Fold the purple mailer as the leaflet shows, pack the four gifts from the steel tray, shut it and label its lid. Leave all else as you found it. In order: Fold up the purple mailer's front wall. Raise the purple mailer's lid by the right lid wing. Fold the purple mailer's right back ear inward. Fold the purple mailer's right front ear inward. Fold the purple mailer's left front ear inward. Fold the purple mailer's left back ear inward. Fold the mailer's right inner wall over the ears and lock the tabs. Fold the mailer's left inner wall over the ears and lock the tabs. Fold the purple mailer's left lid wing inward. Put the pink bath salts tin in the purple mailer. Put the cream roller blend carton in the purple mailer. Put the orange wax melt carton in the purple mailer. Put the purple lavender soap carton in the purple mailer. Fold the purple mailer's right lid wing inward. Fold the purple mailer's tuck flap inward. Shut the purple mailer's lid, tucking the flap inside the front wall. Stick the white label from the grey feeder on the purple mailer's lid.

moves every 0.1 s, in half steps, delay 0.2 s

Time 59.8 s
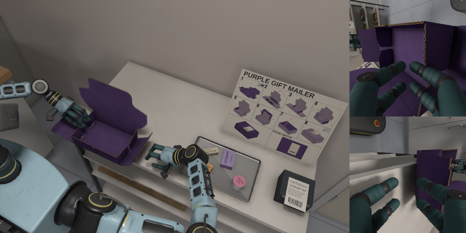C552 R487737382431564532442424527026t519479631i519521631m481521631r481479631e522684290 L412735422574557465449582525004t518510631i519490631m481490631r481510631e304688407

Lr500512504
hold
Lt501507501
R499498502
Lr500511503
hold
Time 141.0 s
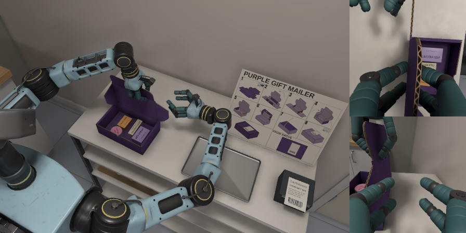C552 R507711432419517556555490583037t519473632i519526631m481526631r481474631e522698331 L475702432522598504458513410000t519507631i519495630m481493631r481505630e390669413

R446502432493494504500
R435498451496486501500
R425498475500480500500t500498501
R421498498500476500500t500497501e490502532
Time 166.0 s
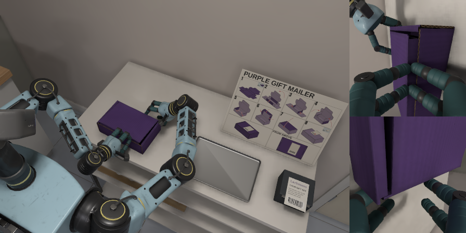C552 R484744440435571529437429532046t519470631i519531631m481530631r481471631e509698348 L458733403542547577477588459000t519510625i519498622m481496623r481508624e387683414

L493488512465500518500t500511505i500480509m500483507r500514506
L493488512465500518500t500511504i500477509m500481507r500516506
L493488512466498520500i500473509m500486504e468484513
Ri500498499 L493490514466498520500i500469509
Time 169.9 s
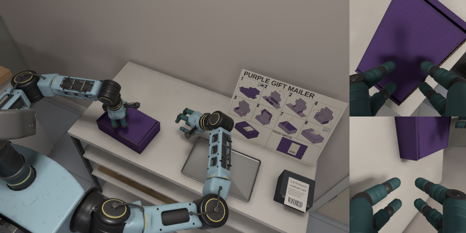C552 R519723413446567551449426544017t519484631i519517630m481516630r481484630e531693311 L453723420504598522509521403035t519526631i519474631m481474631r481526631e375679419

R592502397507536502500 L492476541489454497500
R592502397507536502500 L492476541489452497500
R592500397507536502500i500501500 L492476541491452496500
R595502398507536502500 L492476541491452496500
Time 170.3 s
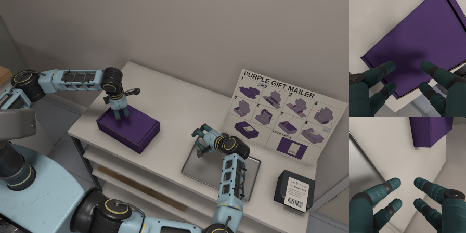C552 R535723396458564564461423551019t519482631i519517631m481517631r481483631e532686288 L452719427500599515535514407036t519526631i519474631m481474631r481526631e376677419

R593502398506536500500 L491478542491452496500
R594502396506536500500e475434447 L491478542489452497500
R594500396506536500500e472452450 L492478541489452497500
R594500396507536502500e474470455 L492476539489452497500
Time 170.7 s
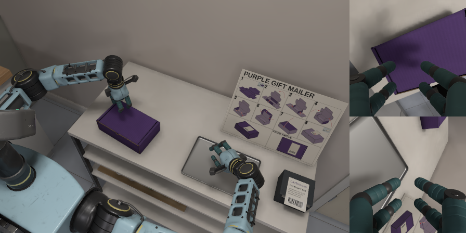C552 R551724379471560574473420554020t519482631i519518631m481518631r481482631e529672274 L451716434499600509560508420036t519526631i519474631m481474631r481526631e377676418

R592502397507536502500e476490459 L493476537491456496500
R593502398509538502500e476510457 L493484527493468498500
R591502399509538502500e476524457
R591502399507538502500e479534462
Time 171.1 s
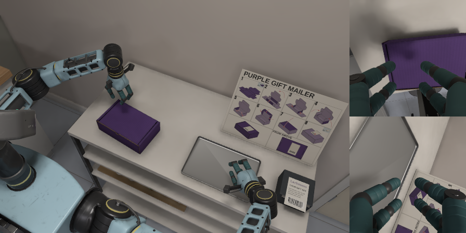C552 R567724362487557581485418555020t519482631i519518631m481518631r481482631e525665266 L451712440499600502579502439036t519526631i519474631m481474631r481526631e379674418

R591504399507536502500e482532470
R591504399507536502500e486532477
R591502399507536502500e489532482
R593502398507538502500e494532491
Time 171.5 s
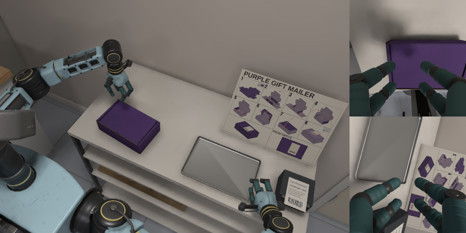C552 R583725346504553585498415553020t519482631i519518631m481518631r481482631e521669259 L450711442500600500584500445036t519526631i519474631m481474631r481526631e380674418

R593502398507538502500e499532496 L498498499
R593502398506538500500e503536505
R586500404506536500500e509530510
R560500432504526501500e509522512
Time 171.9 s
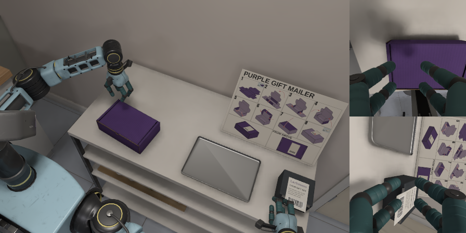C552 R599725329521549584510413548020t519482631i519518631m481518631r481482631e519675257 L450711442500600500584500445036t519526631i519474631m481474631r481526631e380674418

hold
hold
hold
hold
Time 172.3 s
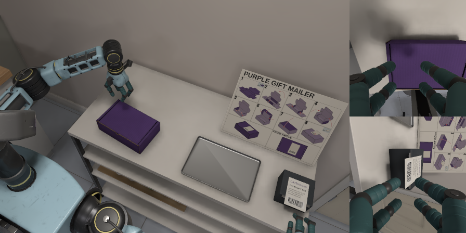C552 R611726316533547582518412543020t519482631i519518631m481518631r481482631e520679258 L450711442499600500584501445036t519526631i519474631m481474631r481526631e380674418

hold
R500514516505502497500
R501532535511504495500
R501546549514504492500
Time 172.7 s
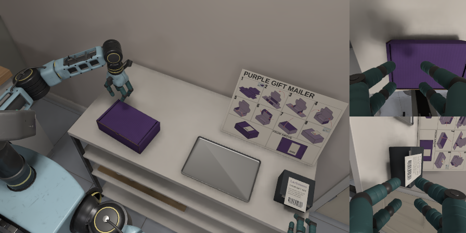C552 R612726316534547581519412543020t519482631i519518631m481518631r481482631e520679258 L450711442499600500584500445036t519526631i519474631m481474631r481526631e380674418

R501548551514504492500
R498534538511502495500e503552520
Re497542513
R496504509t500501500i500498500m500498500r500502500
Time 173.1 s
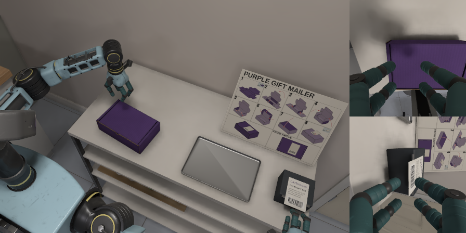C552 R613733323538539584516408536020t519482631i519518631m481518631r481482631e520686260 L450711442499600500584501445036t519526631i519474631m481474631r481526631e380674418

R501500510t500504499i500493498m500493498r500507498e504522514
R504500515501498498500t500501500i500499500m500498500r500501500e503530520
R507498519503498497500t500503499i500494498m500494498r500505498e496562530
R508502521503500497500t500500501i500502501m500502501r500498501e491580542
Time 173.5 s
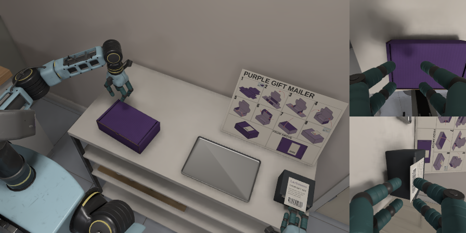C552 R613735326538537585515407534014t519484630i519515630m481514630r481486630e520692262 L450711442500600500584500445036t519526631i519474631m481474631r481526631e380674418

R503504518e491566538
Rt500499501e497536526
R497500505
hold
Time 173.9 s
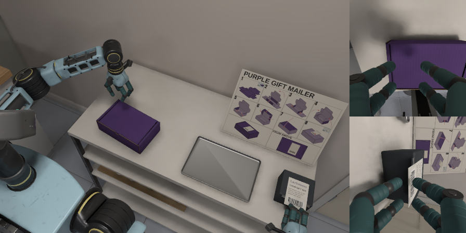C552 R614735329538535585514406532015t519484631i519515631m481515631r481485631e519703267 L450711442499600500584501445036t519526631i519474631m481474631r481526631e380674418

R498498499
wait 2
R499496502
R500496508
R504498514
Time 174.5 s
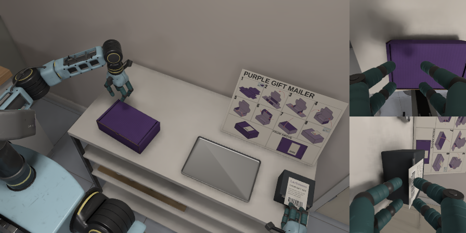C552 R615736329538536585514407533016t519484631i519516631m481516631r481484631e519704269 L450711442499600500584500445036t519526631i519474631m481474631r481526631e380674418

R505498517e510506520
R504498514e507508519
Re504506514
hold
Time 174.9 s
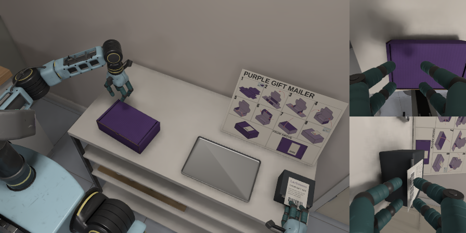C552 R616736331538535585514406533016t519484631i519516631m481516631r481484631e520704270 L450711442499600500584500445036t519526631i519474631m481474631r481526631e380674418

Rt500503500i500497500m500497500r500502500
Rt500505500i500495500m500495500r500505500
Rt500505500i500495500m500495500
Rt500505500i500495500m500495500r500505500
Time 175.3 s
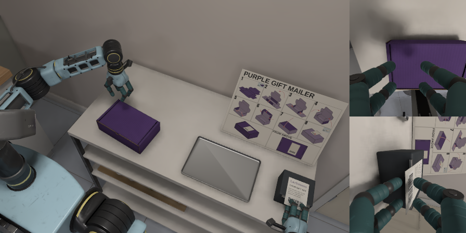C552 R616736332538535585514406533015t519485631i519516631m481515631r481485631e520705272 L450711442499600500584500445036t519526631i519474631m481474631r481526631e380673418

Rt500505500i500495500m500495500r500505500
Rt500505500i500495500m500495500r500505500
Rt500505500i500495500m500495500r500505500
R495488497498500501500t500502499i500497499m500497499r500502499
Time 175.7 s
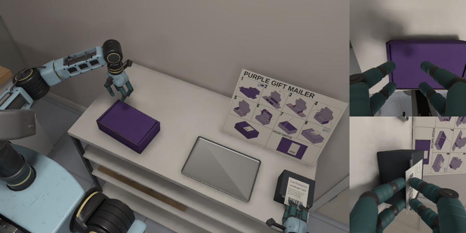C552 R616736332538535585514407533002t519491631i519510631m481509631r481490631e520705272 L450711442499600500584500445036t519526631i519474631m481474631r481526631e380674418

R495474495497500503500t500504497i500493496m500493496r500506497
R494440491
R492404486i500494497m500494497
R490404486i500496498
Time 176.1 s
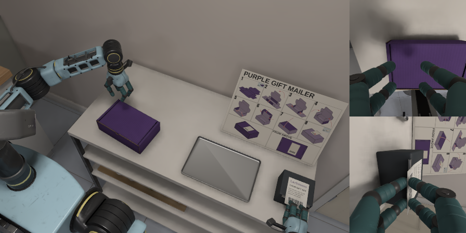C552 R616735332538536585515407533000t519493631i519508631m481507632r481493631e520704271 L450711442499600500584501445036t519526631i519474631m481474631r481526631e380673418

R492436492t500503499
hold
hold
hold
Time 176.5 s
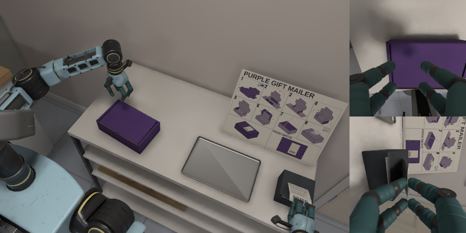C552 R615721330538537585515407534000t519494630i519507630m481506631r481493631e519699266 L450711442500600500584500445036t519526631i519474631m481474631r481526631e380673418

hold
hold
R492460515485500506500
R480428534474500511500
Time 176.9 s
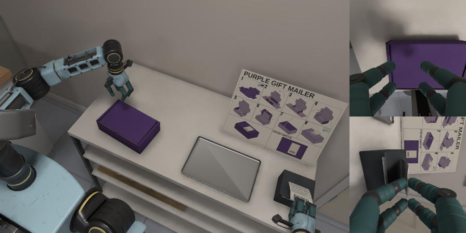C552 R615721331538537585515407534000t519494630i519507630m481506631r481493631e520699266 L450711442499600500584501445036t519526631i519474631m481474631r481526631e380673418

R449428557472500512500
R414456573481500507500
R391484581490502503500e472510464
R381496582494500502500
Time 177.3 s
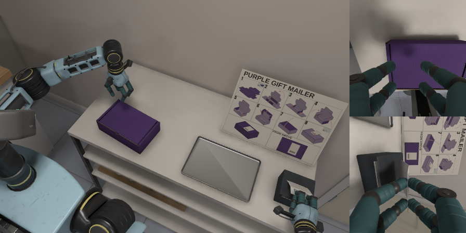C552 R613713335536548580520412544000t519494630i519507630m481506631r481493631e521692264 L450711442499600500584501445036t519526631i519474631m481474631r481526631e380673418

R379502582
R379502582499500502500
R379504582499500502500e493494489
R377504583497500503500e499494496
